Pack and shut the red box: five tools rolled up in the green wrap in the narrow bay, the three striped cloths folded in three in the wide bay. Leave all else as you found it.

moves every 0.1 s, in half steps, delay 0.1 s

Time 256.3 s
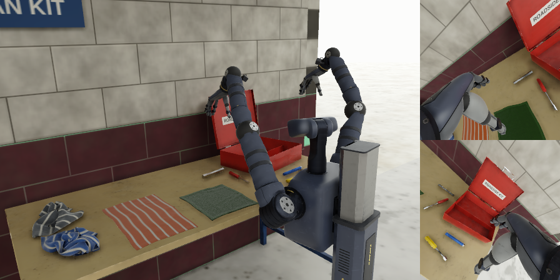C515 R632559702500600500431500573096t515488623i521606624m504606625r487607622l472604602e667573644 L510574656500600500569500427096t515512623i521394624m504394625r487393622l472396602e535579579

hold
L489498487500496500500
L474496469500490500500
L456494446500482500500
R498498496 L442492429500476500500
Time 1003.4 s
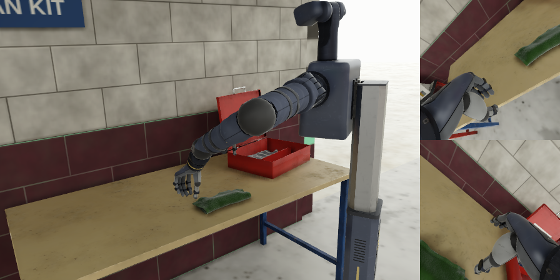C515 R515608633481596522437471572096t515488623i521606624m504606626r487607622l472604602e579570675 L479624538501600499560499420024t515473624i521434625m504434625r488433621l472431609e528539457

hold
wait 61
R499502497
R495518488497502498500
R490538478492506493500
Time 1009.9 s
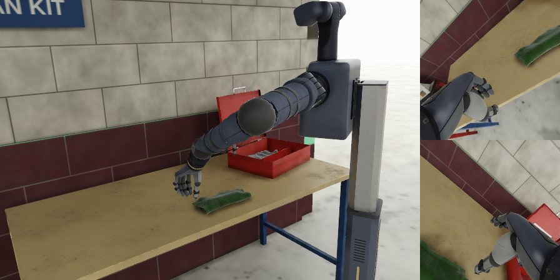C515 R514609633481596522437471572096t515488623i521606624m504606626r487607622l472604602e579570675 L479624538501600499560499420024t515473624i521434625m504434625r488433621l472431609e528539457

R483556469489508491500
R479568462487508490500
R479574457487508490500
R481574458486510489500e486532450
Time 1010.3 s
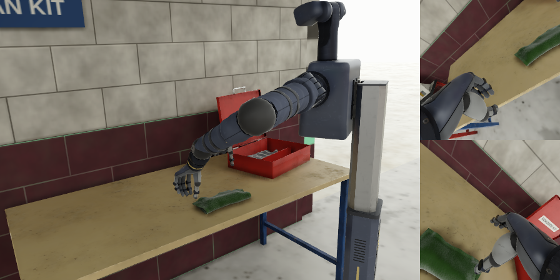C515 R511622625489598515440481578096t515488623i521606624m504606626r487607622l472604602e577576667 L479624538501600499560499420024t515473624i521434625m504434625r488433621l472431609e528539457

R482574464486510489500e489528452
R484574467487508490500e494528455
R488578477490506494500e502528462
R492580486493502496500e506526471
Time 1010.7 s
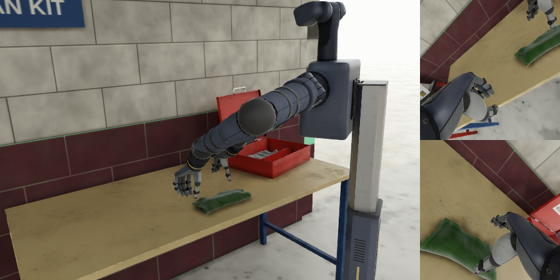C515 R507639617497600505445494583096t515488623i521606624m504606626r487607622l472604602e574583656 L479624538501600499560499420024t515473624i521434625m504434625r488433621l472431609e528539457

R496574495495500497500e509522477
R500566500495500497500e510520483
R502550501e509516489
R502534501497500501500e505510491
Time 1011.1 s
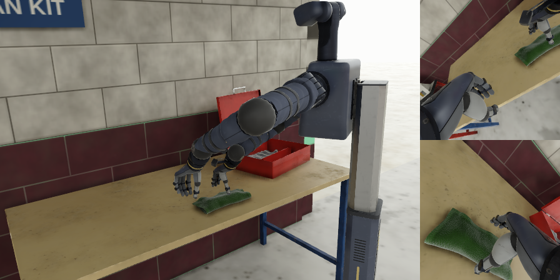C515 R507655616500600501445499584096t515488623i521606624m504606626r487607622l472604602e576588650 L479624538501600499560499420024t515473624i521434625m504434625r488433621l472431609e528539457

R500518500
hold
hold
hold
hold
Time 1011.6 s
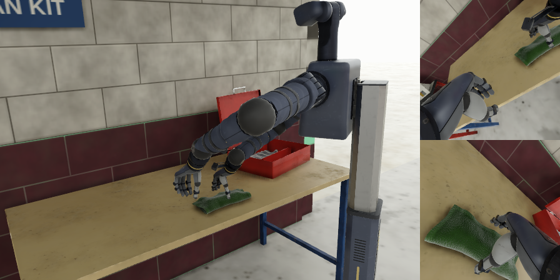C515 R506658616500600500445500584096t515488623i521606624m504606626r487607622l472604602e577590649 L479624538501600499560499420024t515473624i521434625m504434625r488433621l472431609e528539457

hold
R501498503
hold
hold
R500500500
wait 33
R500504500
R500510500
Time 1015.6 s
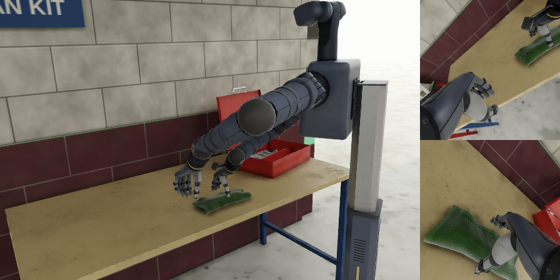C515 R506658616500600500445500584096t515488623i521606624m504606626r487607622l472604602e577590649 L479624538501600499560499420024t515473624i521434625m504434625r488433621l472431609e528539457

R500516500
R499520502
R499522502
R500520500
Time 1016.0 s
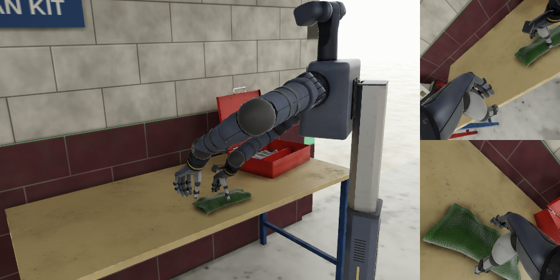C515 R506661616500600500445500584096t515488623i521606624m504606626r487607622l472604602e577591648 L479624538501600499560499420024t515473624i521434625m504434625r488433621l472431609e528539457

R501520498
R502520501
R502518501
R500516500
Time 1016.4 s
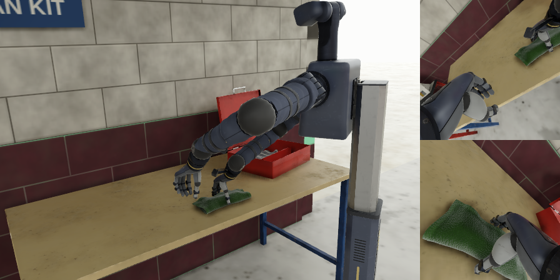C515 R506666616500600500445500584096t515488623i521606624m504606626r487607622l472604602e578592646 L479624538501600499560499420024t515473624i521434625m504434625r488433621l472431609e528539457

R499512502
R500508500
R500504500
hold
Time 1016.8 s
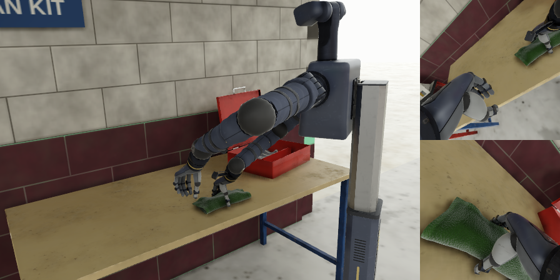C515 R506668616500600500445500584096t515488623i521606624m504606626r487607622l472604602e578593645 L479624538501600499560499420024t515473624i521434625m504434625r488433621l472431609e528539457

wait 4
Rt500501501i500498501m500499500r500498500l500499501
hold
Rt500503501i500497501m500497500r500497500l500498501
hold
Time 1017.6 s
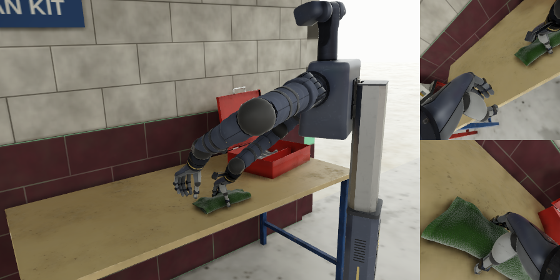C515 R506668616500600500445500584096t515488623i521604625m504605626r487605622l472603603e578593645 L479624538501600499560499420024t515473624i521434625m504434625r488433621l472431609e528539457

hold
hold
Rt500502501i501500500m500497500r500498500
Rt500507502m500499500r500495500l500497502
Rt500514503i500496501m500498500
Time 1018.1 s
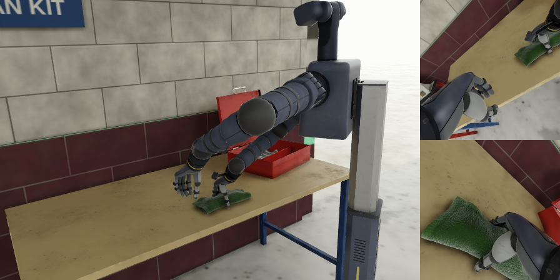C515 R506668616500600500445500584095t515491624i521601626m504602625r487603622l472602604e578593645 L479624538501600499560499420024t515473624i521434625m504434625r488433621l472431609e528539457

Rt501519503i499494502m500496501
Rt501518502i499494502
Rt501524500i500490501m500494500
Rt500522499i500490502m500494500r500499500l500499501
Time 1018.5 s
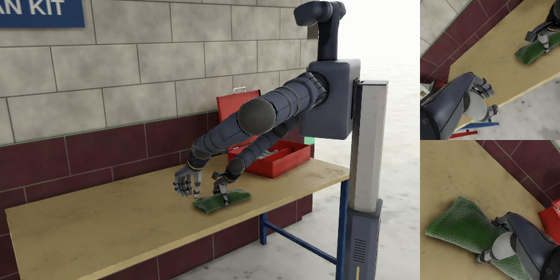C515 R506668616500600500445500584076t516506627i521595627m504598626r487599622l473599605e578593645 L479624538501600499560499420024t515473624i521434625m504434625r488433621l472431609e528539457

Rt501522499i500489502r500498500
Rt501523498i500488501m500495500r500497500l500498501
hold
hold
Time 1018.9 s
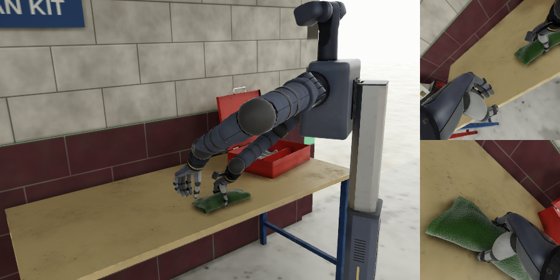C515 R506668616500600500445499584071t516509627i521595627m504596626r488599621l473596606e578593645 L479624538501600499560499420024t515473624i521434625m504434625r488433621l472431609e528539457

Rt500517497i500488500m500494500r500496500l500498501
Rt501522491i500478495m500481497r500490500l500492503
Rt500513494i500483496m500484498r500482500l500484503
Rt500507497i500489498m500490499r500484500l500486501
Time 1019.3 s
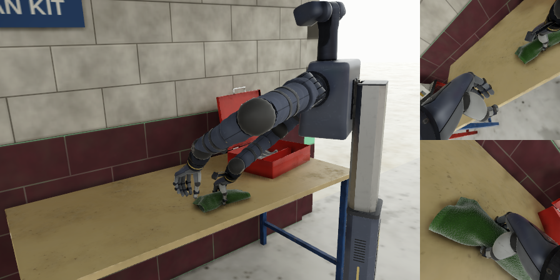C515 R506669616500600500445500584050t516522626i521585627m504588625r488593621l473593608e578593645 L479624538501600499560499420024t515473624i521434625m504434625r488433621l472431609e528539457

R500496500500500500500i500494499m500495500r500486500l500491501
Rt499505499i500497500l500499500
Rt498503500m500499501l500499500
Rt498502500i500499501r500499500l500501500
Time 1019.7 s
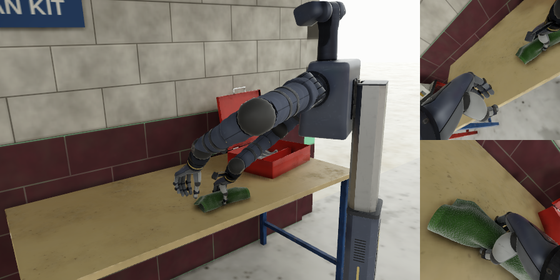C515 R506669616500600500445500584041t517520624i520577625m504576624r487578622l472582610e578593645 L479624538501600499560499420024t515473624i521434625m504434625r488433621l472431609e528539457

Rt498502500r500499499
Rt499502500
Rr500499500l501501500
Ri501499500
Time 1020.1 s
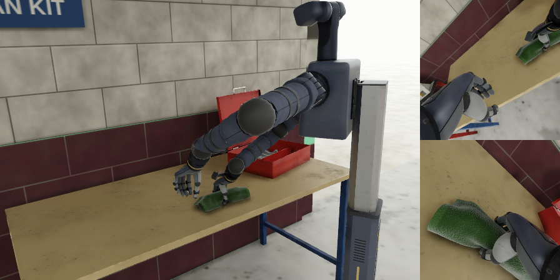C515 R506669616500600500445500584043t516519624i520577626m504576625r487579622l472583609e578593645 L479624538501600499560499420024t515473624i521434625m504434625r488433621l472431609e528539457

Rt499502500r500499500l500501500
Rl500501500
hold
Rt499502500
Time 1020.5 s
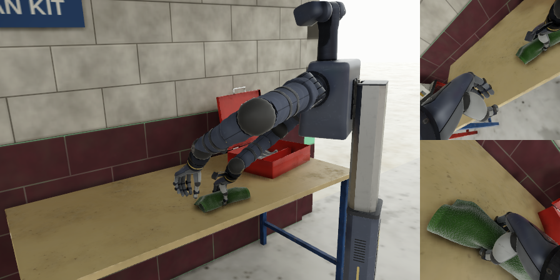C515 R506669616500600500445500584044t516518625i521578626m504576625r487579622l472585609e578593645 L479624538501600499560499420024t515473624i521434625m504434625r488433621l472431609e528539457

Rl500501500
Rt500501500
Rr501499500
hold
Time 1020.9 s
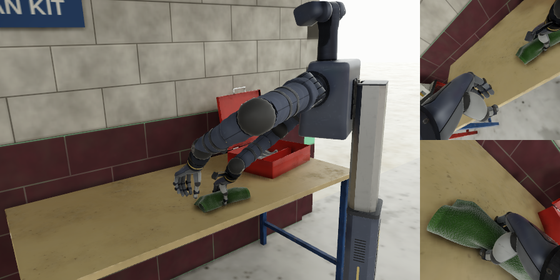C515 R506669616500600500445500584044t515518625i521578626m504576625r487579622l472586609e578593645 L479624538501600499560499420024t515473624i521434625m504434625r488433621l472431609e528539457

hold
Rr500499499
hold
hold
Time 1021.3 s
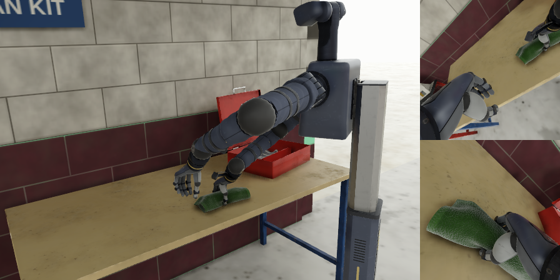C515 R506669616500600500445500584044t516518625i521578626m504576625r488580622l473587609e578593645 L479624538501600499560499420024t515473624i521434625m504434625r488433621l472431609e528539457

Rt500502500r500499500
Rt500507499i500496500m500499500
Rt500513498i499493499m500497499
Rt501519496i499490498m500496499r500498500
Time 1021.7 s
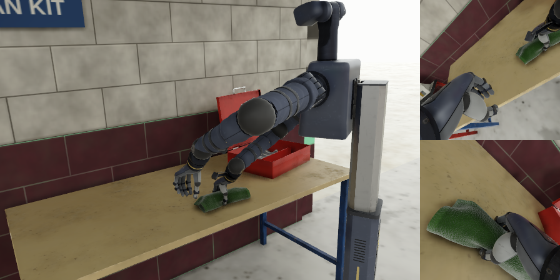C515 R506669616500600500445500584043t516519625i521578626m504576625r488581622l473587609e578593645 L479624538501600499560499420024t515473624i521434625m504434625r488433621l472431609e528539457

Rm500496499
hold
Ri500491499
hold
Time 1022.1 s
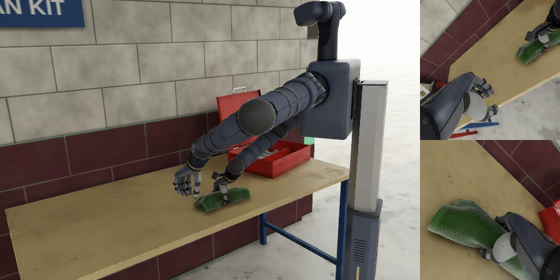C515 R506669616500600500445500584039t516521624i521576625m504574625r488580622l473587609e578593645 L479624538501600499560499420024t515473624i521434625m504434625r488433621l472431609e528539457

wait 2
R500496500t501519496i500490499m500497499r500497500
R500494500t501521495i500489499m500496499l500499500
R500492500
R501492503t501518495i500489498m500496499r500497499
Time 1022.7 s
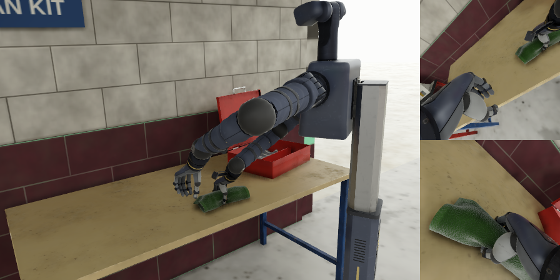C515 R506668616500600500445500584033t516525624i521574625m504572624r488579622l473586609e578593645 L479624538501600499560499420024t515473624i521434625m504434625r488433621l472431609e528539457

R499492502t501514496i500491498m500495499r500497499l500499500
R500490500
R500488500
R500488500t500511497i500492499m500496500r500498500
